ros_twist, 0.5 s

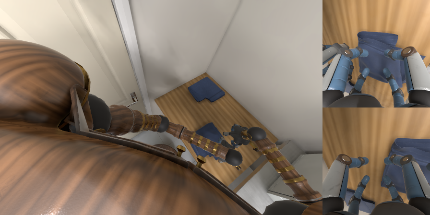R 511 -395 104, 23 -7 -97, -26 96 -14, 70, tips 0 -44 179, 45 0 179, 0 45 179, -45 0 179. L 369 -324 105, 34 -13 -93, -91 -30 -29, 70, tips 0 45 179, 45 0 179, 0 -45 179, -45 0 179. Base. Camera 94 27 971, 39 21 -90, 46 -89 0

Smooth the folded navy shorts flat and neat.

right_twist: {linear: {x: -0.001, y: 0.001, z: 0.001}, angular: {x: 0.00, y: 0.00, z: 0.00}}
right_gripper: {position: 0.070}
right_thumb: {thumb_x: 0.000, thumb_y: 0.000, thumb_z: 0.000}
right_index: {index_x: 0.000, index_y: 0.000, index_z: 0.000}
right_middle: {middle_x: 0.000, middle_y: 0.000, middle_z: 0.000}
right_ring: {ring_x: 0.000, ring_y: 0.000, ring_z: 0.000}
left_twist: {linear: {x: -0.001, y: 0.001, z: 0.001}, angular: {x: 0.00, y: 0.00, z: 0.00}}
left_gripper: {position: 0.070}
left_thumb: {thumb_x: 0.000, thumb_y: 0.000, thumb_z: 0.000}
left_index: {index_x: 0.000, index_y: 0.000, index_z: 0.000}
left_middle: {middle_x: 0.000, middle_y: 0.000, middle_z: 0.000}
left_ring: {ring_x: 0.000, ring_y: 0.000, ring_z: 0.000}
cmd_vel: {linear: {x: -0.028, y: -0.045}, angular: {z: -0.246}}
